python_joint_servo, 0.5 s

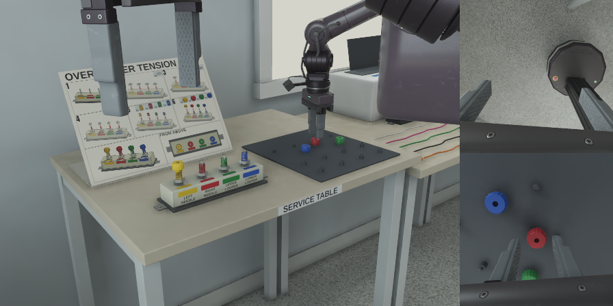R joints 99 83 -125 89 -64 2 54, 381 -521 897, 0 0 -100, 67 -74 0, 39. L joints 28 137 -10 130 -77 47 119, 285 392 1221, 0 0 -100, 0 -100 0, 110. Torso joints 808. Base. Camera 37 742 1308, 42 -84 -34, -90 -43 -3
right.servo_j([1.736, 1.456, -2.186, 1.554, -1.119, 0.029, 0.939])
right.gripper.move(0.039)
left.servo_j([0.488, 2.396, -0.177, 2.277, -1.351, 0.812, 2.084])
left.gripper.move(0.110)
torso.move(0.808)
base.move(0.000, 0.000, 0.000)

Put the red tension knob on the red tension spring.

right.servo_j([1.724, 1.452, -2.191, 1.546, -1.102, 0.027, 0.932])
